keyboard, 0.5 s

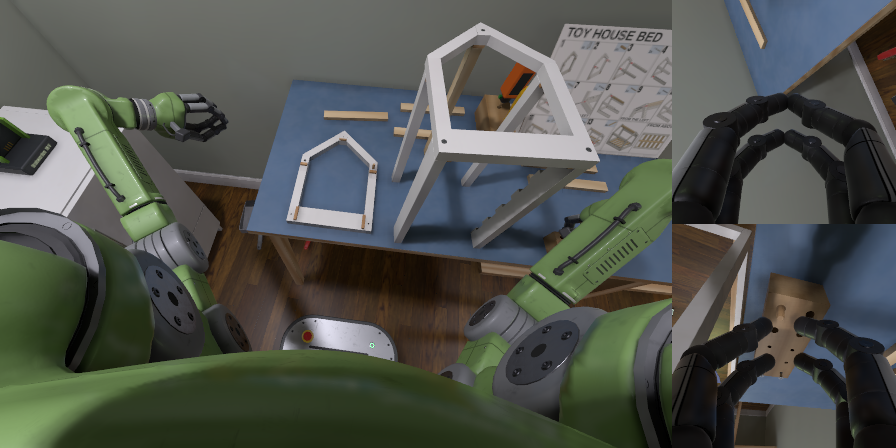R 557 559 229, 33 94 7, -18 0 98, 17, tips 19 -17 146, 18 16 147, -18 17 147, -18 -17 147. L -293 483 526, 60 57 56, -42 82 -39, 0, tips 18 9 146, 18 -4 147, -18 -6 146, -18 7 146. Base. Camera 635, 0 90 44, 100 0 0

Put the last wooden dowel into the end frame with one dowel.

R> d2 f4 s2
